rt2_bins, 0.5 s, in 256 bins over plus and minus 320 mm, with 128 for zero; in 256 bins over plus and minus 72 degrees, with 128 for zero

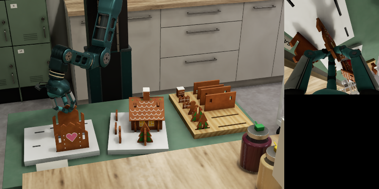R 372 -291 161, -6 25 -97, -44 86 25, 4, tips 0 -8 151, 13 8 153, -6 4 151. Base. Camera 1893 -441 1030, -84 26 -47, 30 95 -1

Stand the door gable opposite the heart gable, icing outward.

0 130 128 126 129 129 127 255 128 128 128 128 128 128 128 128 128 128 128 128
